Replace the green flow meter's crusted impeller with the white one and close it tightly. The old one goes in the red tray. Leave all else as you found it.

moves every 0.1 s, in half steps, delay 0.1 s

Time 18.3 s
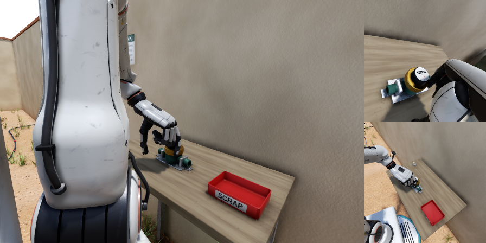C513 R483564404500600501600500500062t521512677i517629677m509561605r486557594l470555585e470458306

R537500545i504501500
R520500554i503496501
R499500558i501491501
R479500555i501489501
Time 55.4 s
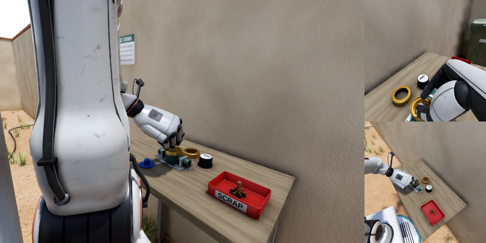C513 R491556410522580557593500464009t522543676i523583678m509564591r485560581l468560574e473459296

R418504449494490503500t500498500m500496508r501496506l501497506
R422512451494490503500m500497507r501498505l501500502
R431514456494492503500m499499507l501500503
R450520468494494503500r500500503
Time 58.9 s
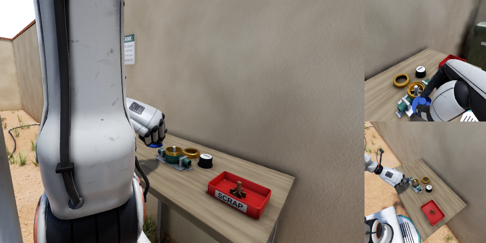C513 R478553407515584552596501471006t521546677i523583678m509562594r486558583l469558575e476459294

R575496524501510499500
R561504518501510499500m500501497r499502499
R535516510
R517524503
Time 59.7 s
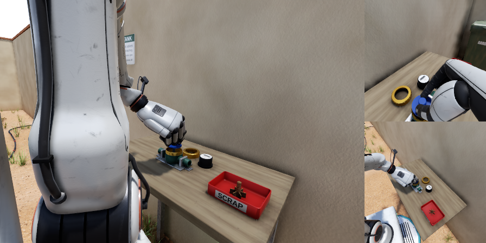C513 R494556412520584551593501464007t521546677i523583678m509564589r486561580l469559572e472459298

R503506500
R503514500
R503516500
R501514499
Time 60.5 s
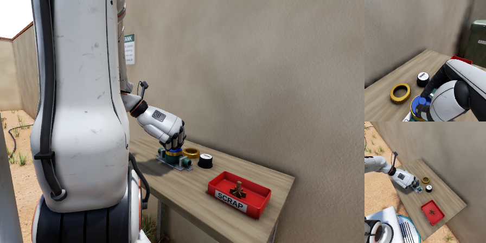C513 R494560412520584551593500464007t521546677i523583678m509564589r486561579l469559572e472458301

R504500504
R500500506
R496498501
R494498497
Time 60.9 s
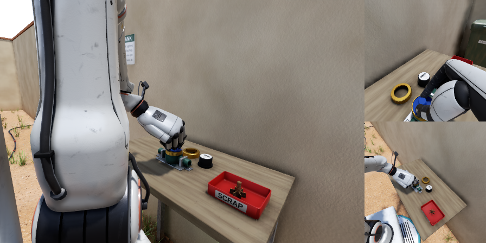C513 R494560413520584551593501464007t521546677i523583678m509564589r486561579l469559572e471458301

R497500494
R501502493500500500500
R503506497
R504510501
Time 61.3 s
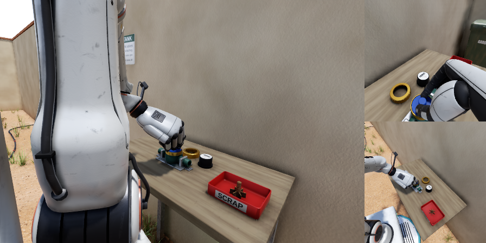C513 R494561412520584551593500463007t521546677i523583678m509564589r486561579l469559572e471458301

hold
R501502499
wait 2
R503500500t501510497i501491497
R503498500t500503499i500497499
Rt500499500i500501500
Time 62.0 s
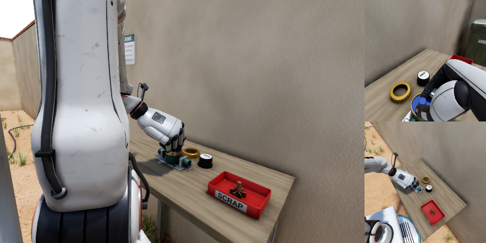C513 R494562413520584551593500464007t521546677i523583678m509564589r486561579l469559572e471458302

Rt500499500i500501500
Rt501499500i500502500
R501496499t501498500i500502500
R501478499t501495500i499508500m500499502r500499502l500499502
R506460497t500498500i499504500m500500503
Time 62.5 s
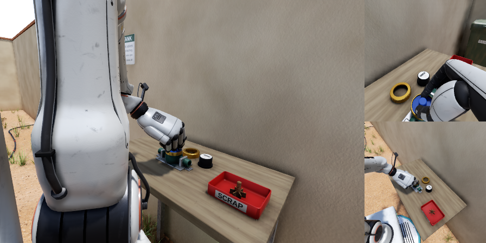C513 R494561413520584551593500463010t521543677i522585678m509564589r486561579l469559572e471458302

R527458487500504500500t500494500i499508500m500498510r500495505l500499505
R552468476501508499500t500490500i500510500m500500507r500498508l501499505
R571488469501510499500t500485500i500515500m500496508r500499506l501499504
R579504463501512499500t500487500i500514500m500498506r500500504l500500502
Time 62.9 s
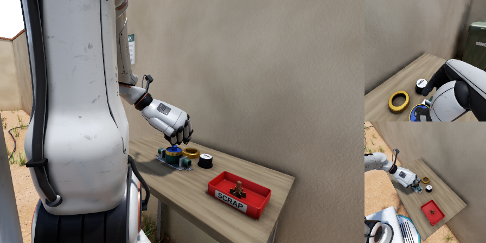C513 R500553410521583551592500461021t522536677i522595678m509562597r486557585l469558577e472459295

R575510465501512499500t500493500m500500507r500500503l500500502
R565512469503512497500r500500503l500500502
R548518477r500500503l500500502
R531524486500506497500r500500503l500500502
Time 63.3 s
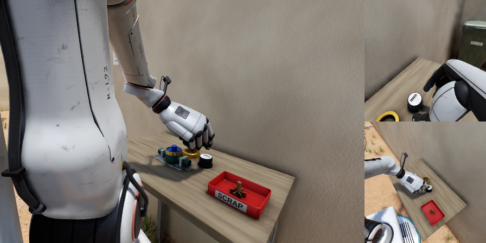C513 R517555403525583550589501454040t521524677i522609678m509562604r486557590l469557580e471459290

R516516493r500500503l501500502
hold
Rl501499501
Rl500499501
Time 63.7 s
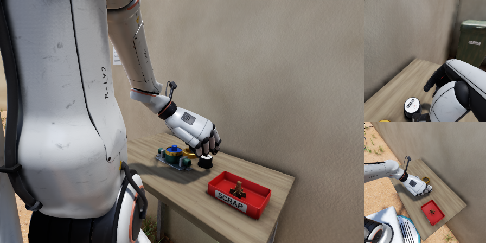C513 R521558402527582550588500452040t522524677i522609678m509562605r486557594l469557583e470459291

R501504501l500499501
R507520510
R514538520l501499501
R518548527
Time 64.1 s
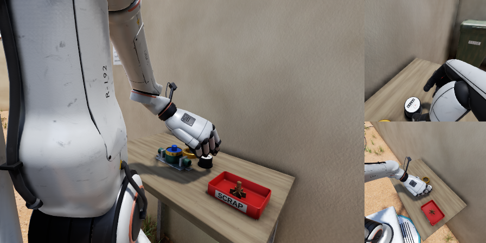C513 R521560403528582549587500451040t522524677i522609678m509562605r486557594l469556584e470459294

R517548528t500504500i500496500
R514540523t500506500i500494500
R510526516
R506512506t500505500i500494500
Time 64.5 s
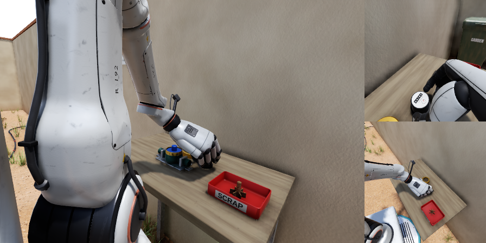C513 R525570409528583549587500451035t522527677i522606678m509562605r486557594l470555584e471458307

Rt500505500i500494500
Ri500494500
Rt500502499i500496499
Rt501508498i501491498m500500498r500500497l500500498
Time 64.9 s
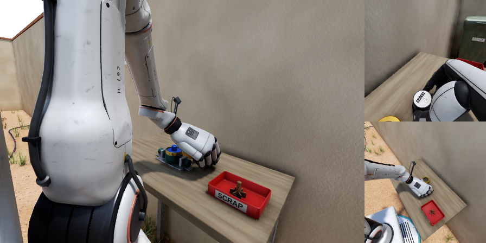C513 R525572410528582549587500452029t521531677i522600679m509562605r486557594l470555584e471458310

Rt501514497i501486496m500499495r500500496l501500496
R500496500t501516497i501485497r500500496
R500474500t501516497m500500495r500500496l501501496
R500448500m500500495r500500496l501501496
R499422499i502485497r500500496
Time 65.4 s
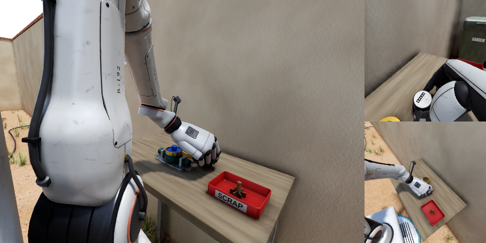C513 R525570410528582549587500452027t521532676i521599678m509561600r486557590l470556580e471458308

R489410500501498501500m500500496r499501496l500501497
R458428503501494501500m500500496r499501496l500501497
R422452507500490500500
R404472509499488499500m500501496r500501496l500501497
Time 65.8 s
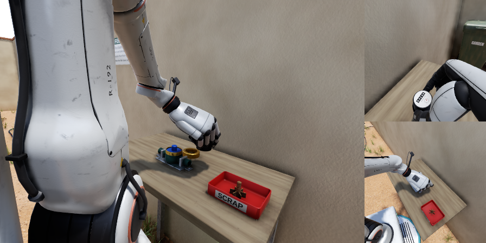C513 R521553410526582550588501453027t521532676i521599678m509562594r486558584l470557576e470459296

R402484510500488500500
R412496509501488501500
R428506507501490501500m500501498r499502498l500501499
R456520504
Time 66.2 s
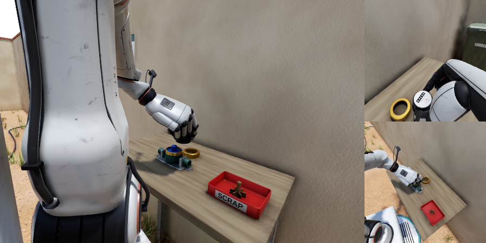C513 R500549412523582552592499461028t521532676i521599678m510563590r486558581l469558573e473459295

R482528501500496503500
R496520499
hold
hold
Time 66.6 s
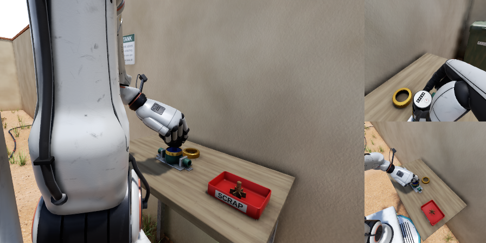C513 R494554412521582553593500463028t521532676i521599678m510564589r485560580l469559572e472459297

hold
R501510499
R501522499
R500522497
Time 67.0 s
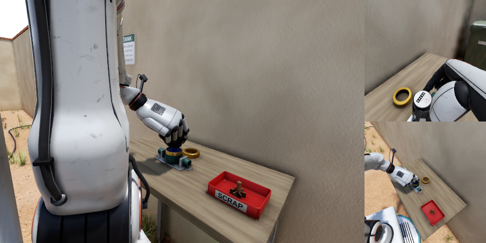C513 R494554412520582553593501463028t521532676i521599678m510564589r485560580l469559572e472459297

R499516499
R500510497
R500506494
R504502496
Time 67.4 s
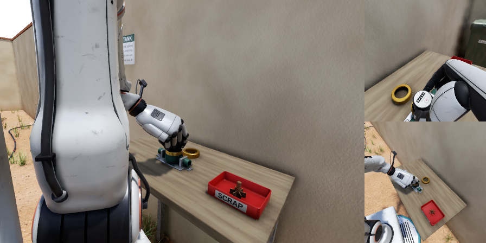C513 R494559412521582553593500463028t521532676i521599678m510564589r485560580l469559572e472458300

R507502499
R504500501
R500500503
R496500501
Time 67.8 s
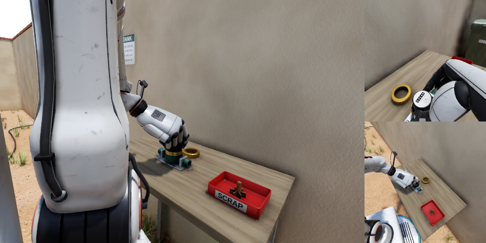C513 R494559412520582553593501463028t522532676i521599678m510564589r485560580l469559572e472458300

R493498499
R497498494
R501500493
R501502496
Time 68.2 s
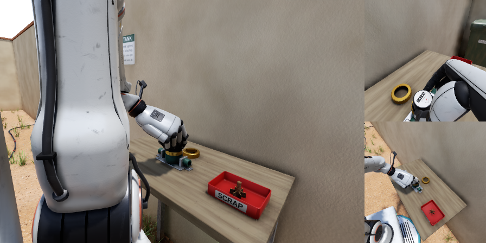C513 R493559412521582553593500463028t521533676i521600678m510564589r485560580l469559572e472458300

R503504500
hold
hold
hold
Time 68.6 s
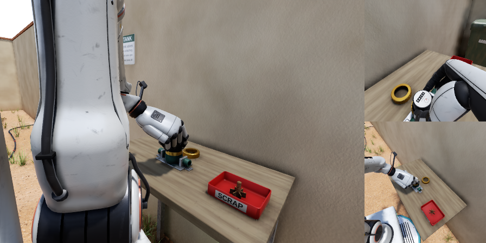C513 R494560412521582553593500463028t522533676i521599678m510564589r485560580l469559572e472458300

R501500499t500507499i501492499
R501498499t501500500i500499500
Rt500499500i500501500
Rt500499500i500502500
R501500499500500500500t500498500i500502500
R501496499t500498500i500503500
R501476499t500492500i500508500m500499506r500500504l501498503
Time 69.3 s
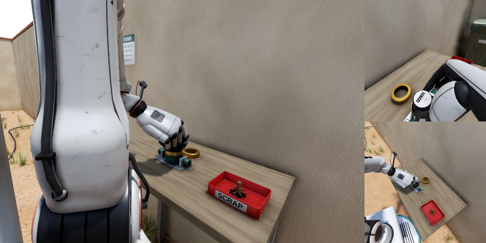C513 R494560412521582553593500463031t522530677i521602678m510564589r485560580l469559572e472458300

R501454501499498501500t500498500i500502500m500499508r500498505l501496505
R511448511490492501500t500494500i500505500m499501510r501496507l501497508
R523456520482486501500t500491500i500508499m499500509r500498508
R531476528477482503500t500486500i500514499m499499508l501500504
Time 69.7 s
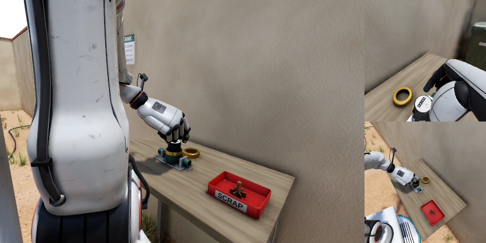C513 R494552413519584551594500466038t521525677i521607679m509563597r486557585l469556577e473459297

R533494532477478503500i500511500r500501505l501500502
R533500535475476503500m500499503r500500503l500500502
R533500532475476503500r500500503l500500503
R533500532476476501500
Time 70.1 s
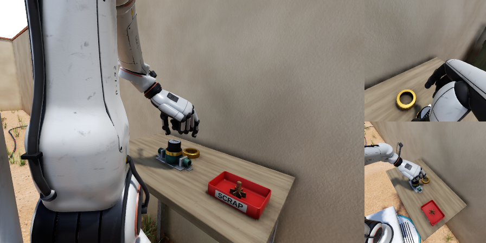C513 R501549420510593536598497482058t521512677i521621678m508562605r486557592l470556582e471458301

R531502534476476501500
R533502535475476503500
R531502534475478503500
R528502531476478501500
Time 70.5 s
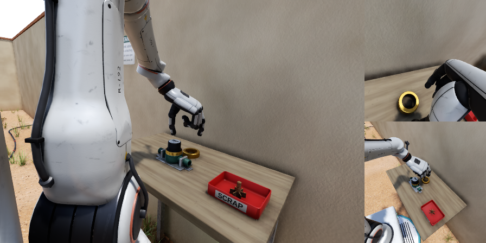C513 R507550427503598518600497501059t521511677i521621678m509561605r486557594l469556584e471459311

R526504528480480500500
R518510518487486501500
R514516511492490500500
R507510504
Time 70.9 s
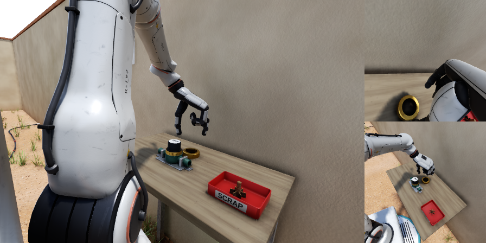C513 R513552432500600501599500516059t521511677i521621678m509561605r486557594l469556584e472460322

R500502500500498500500
hold
hold
hold
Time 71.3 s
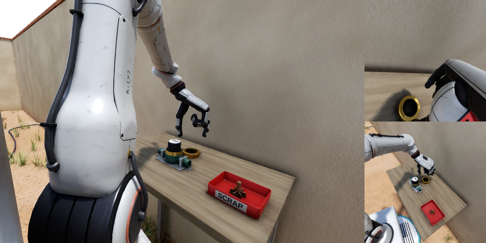C513 R513553433500600499598500519059t521511677i521621678m509561605r486557594l469556584e472460323

hold
hold
R500498497
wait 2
R500518497
R501540499
R501558499
